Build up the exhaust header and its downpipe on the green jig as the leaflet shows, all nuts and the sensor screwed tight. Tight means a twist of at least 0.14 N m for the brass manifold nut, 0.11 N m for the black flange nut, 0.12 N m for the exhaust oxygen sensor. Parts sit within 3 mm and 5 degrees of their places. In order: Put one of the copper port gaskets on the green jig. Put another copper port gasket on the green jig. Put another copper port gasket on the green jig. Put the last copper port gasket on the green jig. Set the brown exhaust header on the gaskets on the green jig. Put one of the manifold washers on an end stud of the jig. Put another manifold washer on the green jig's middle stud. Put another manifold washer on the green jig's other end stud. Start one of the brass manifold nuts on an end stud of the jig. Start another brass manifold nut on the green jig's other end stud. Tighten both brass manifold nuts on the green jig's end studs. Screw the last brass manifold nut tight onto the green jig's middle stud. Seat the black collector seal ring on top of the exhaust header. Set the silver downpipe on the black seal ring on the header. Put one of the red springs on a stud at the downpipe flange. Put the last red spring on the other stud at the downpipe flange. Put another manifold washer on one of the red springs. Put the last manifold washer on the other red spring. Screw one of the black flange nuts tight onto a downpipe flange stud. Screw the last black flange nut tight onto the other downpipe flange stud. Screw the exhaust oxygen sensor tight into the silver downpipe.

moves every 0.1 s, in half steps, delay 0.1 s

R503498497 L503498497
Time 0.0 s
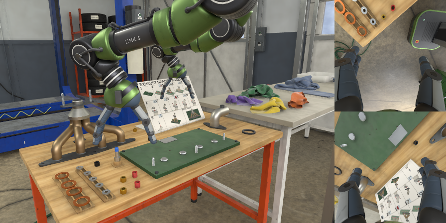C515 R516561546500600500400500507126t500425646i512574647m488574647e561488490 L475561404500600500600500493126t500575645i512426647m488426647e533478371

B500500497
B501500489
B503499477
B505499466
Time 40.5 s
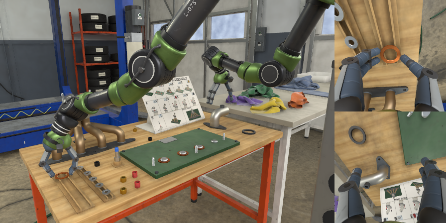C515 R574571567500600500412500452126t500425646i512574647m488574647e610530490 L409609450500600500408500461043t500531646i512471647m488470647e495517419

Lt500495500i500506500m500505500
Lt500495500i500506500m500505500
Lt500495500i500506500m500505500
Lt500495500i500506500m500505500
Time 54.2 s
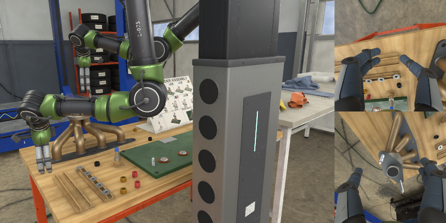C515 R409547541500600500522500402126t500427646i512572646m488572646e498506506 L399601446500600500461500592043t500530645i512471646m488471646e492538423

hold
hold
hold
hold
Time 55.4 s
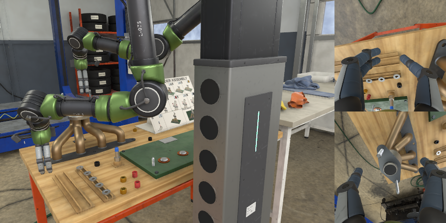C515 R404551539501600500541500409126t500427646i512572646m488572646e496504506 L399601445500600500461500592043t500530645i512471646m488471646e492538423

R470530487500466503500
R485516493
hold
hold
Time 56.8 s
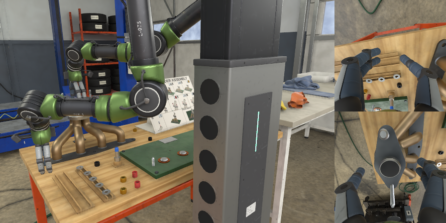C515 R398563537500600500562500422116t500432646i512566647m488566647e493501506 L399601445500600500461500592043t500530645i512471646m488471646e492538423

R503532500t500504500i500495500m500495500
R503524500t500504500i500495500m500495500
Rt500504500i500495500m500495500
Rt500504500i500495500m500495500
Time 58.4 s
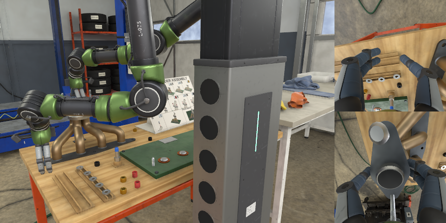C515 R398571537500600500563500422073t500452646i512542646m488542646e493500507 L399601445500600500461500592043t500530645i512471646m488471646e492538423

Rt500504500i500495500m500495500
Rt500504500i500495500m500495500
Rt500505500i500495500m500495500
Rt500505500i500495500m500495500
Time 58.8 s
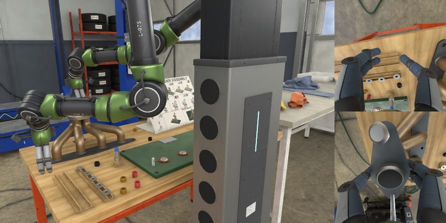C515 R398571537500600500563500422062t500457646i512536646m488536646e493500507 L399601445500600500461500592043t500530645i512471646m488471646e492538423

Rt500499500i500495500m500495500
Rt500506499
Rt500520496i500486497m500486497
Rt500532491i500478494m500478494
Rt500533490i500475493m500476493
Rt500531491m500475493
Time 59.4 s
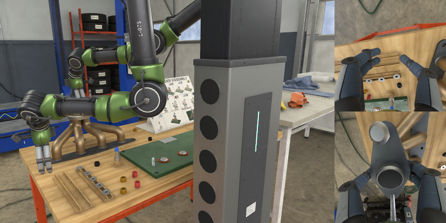C515 R398571537500600500563500422055t500461645i512533646m488533646e492499507 L399601445500600500461500592043t500530645i512471646m488471646e492538423

R504494498500500500500
R504490498498500499500t500529492
R503486500495500496500
R503482500491500495500
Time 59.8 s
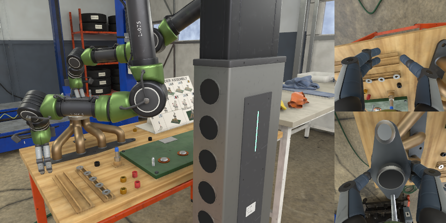C515 R398571537503600497563496422052t500463644i512533646m488532646e491497508 L399601446500600500461500592043t500530645i512471646m488471646e492538423

R503476500491500495500
R503468500491500495500
R503456500492502494500
R502440501
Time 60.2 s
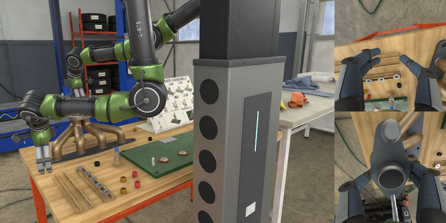C515 R398571537505600494563492423051t500464644i512532646m488532646e490495509 L399601446500600500461500592043t500530645i512471646m488471646e492538423

R500422500
R503418500
R504416498
hold
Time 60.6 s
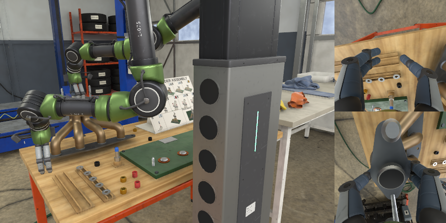C515 R398564538506600493562491422051t500464644i512532647m488532646e490496509 L399601446500600500461500592043t500530645i512471646m488471646e492538423

R503452500 L503498500
hold
R506478499
hold
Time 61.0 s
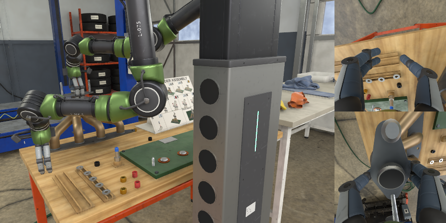C515 R397559538505600493562492422051t500464644i512532647m488532646e491496509 L399601446500600500461500592043t500530645i512471646m488471646e492538423

hold
hold
R517472498
R530462498
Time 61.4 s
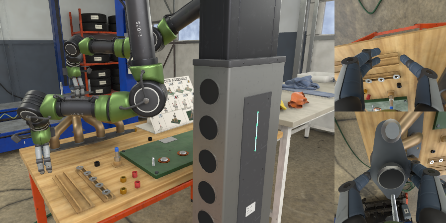C515 R397558538505600494562492422051t500464644i512532647m488532646e491497509 L399601446500600500461500592043t500530645i512471646m488471646e492538423

R549448495
R565438495
R578432495
R586430494
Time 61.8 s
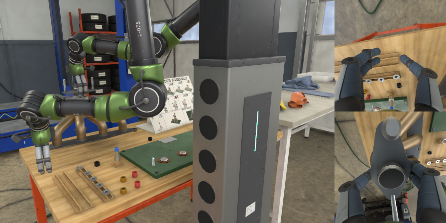C515 R403555537505600494562492422051t500464644i512532647m488532646e496504508 L398601446500600500461500592043t500530645i512471646m488471646e492538423

R591432495
R589438493
R581450494
R569460496
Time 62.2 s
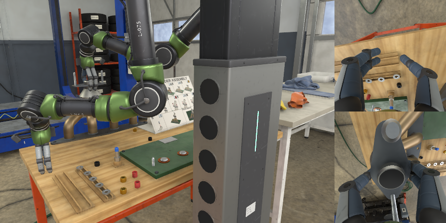C515 R416547537505600494562492422051t500464644i512532647m488532646e505514507 L399601446500600500461500592043t500530645i512471646m488471646e492538423

R548472497
hold
hold
hold
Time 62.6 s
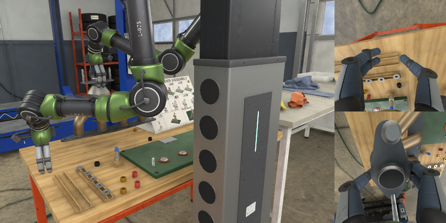C515 R424544536505600494562492422051t500464644i512532647m488532646e511518506 L399601446500600500461500592043t500530645i512471646m488471646e492538423

R503484500
hold
R506484499
B494497500
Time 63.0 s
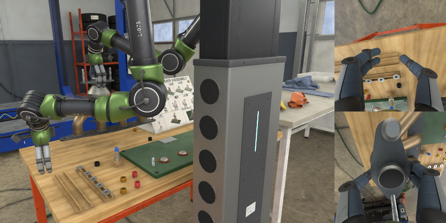C515 R424544536505600493562492422051t500464644i512532647m488532646e511518506 L398601446500600500461500592043t500530645i512471646m488471646e492538423

B484491500
B471483500
B460477500
B451473500
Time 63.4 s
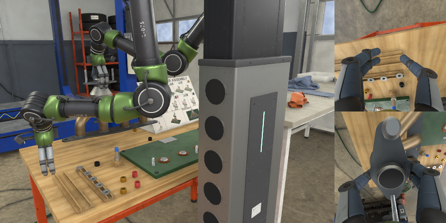C515 R427545535506600493562491422051t500463644i512532647m488531647e517519503 L402602444501600500461501592043t500530645i512471646m488471646e498538421

R511480496 B445470501
B442468501
R497486500491498493500 B442467501
B446469500
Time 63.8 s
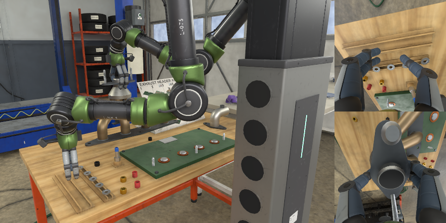C515 R454544523505600494562492422051t500463644i512532647m488531647e540519494 L428601433500600500461500592043t500530645i512471646m488471646e521538411

R502484501489500494500 B451472500
R502484501 B458477500
B468482500
B480489500
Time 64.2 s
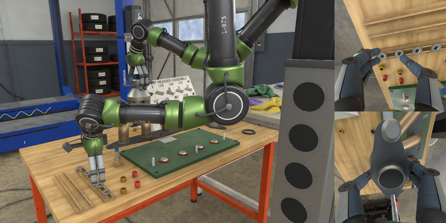C515 R473545516506600492563490423051t500463644i512532647m488531647e561518485 L447601425500600500461500592043t500530645i512471646m488471646e542538402

hold
hold
hold
hold
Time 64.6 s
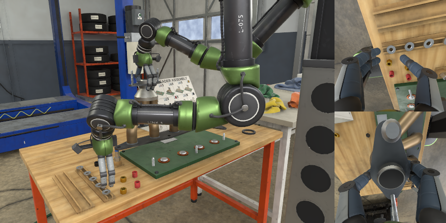C515 R480544512506599492563490423051t500463644i512532647m488531647e566518483 L455601422500600500461500592043t500530645i512471646m488471646e548538400

R511480496492500494500
hold
R511480496
hold
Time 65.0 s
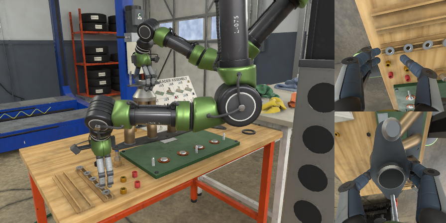C515 R479545513506599492562490423051t500463644i512532647m488531647e566518483 L454601422500600500461500592043t500530645i512471646m488471646e548538400

R499484502492500494500
R499484502492500494500
hold
hold
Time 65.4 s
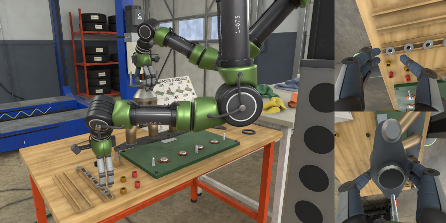C515 R480545512507599491563489423051t500463644i512532647m488531647e566518483 L454601422500600500461500592043t500530645i512471646m488471646e548538400

R507480498492500494500
R506482499494500495500
R513482503
R527484508
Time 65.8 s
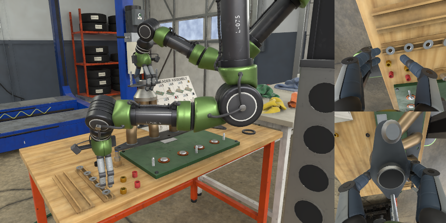C515 R480545512507599491562489423051t500463644i512532647m488531647e566518483 L455601422500600500461500592043t500530645i512471646m488471646e548538400

R549486515
R573490524494500495500
R589494532495500496500
R600500535
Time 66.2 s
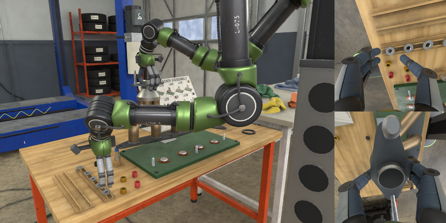C515 R485545514506599491562489423051t500463644i512532647m488531647e570521483 L454601422500600500461500592043t500530645i512471646m488471646e548538400

R600506535495500496500
R598512534497500495500
R586514529
R573514524
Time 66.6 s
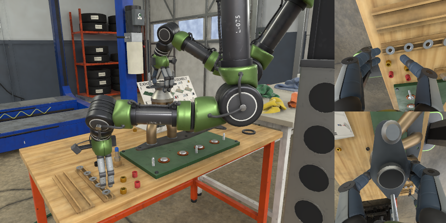C515 R500548520505600493563491423051t500463644i512532647m488531647e582528483 L455601422500600500461500592043t500530645i512471646m488471646e548538400

R553508516
R531500509
R516492502494500495500
hold
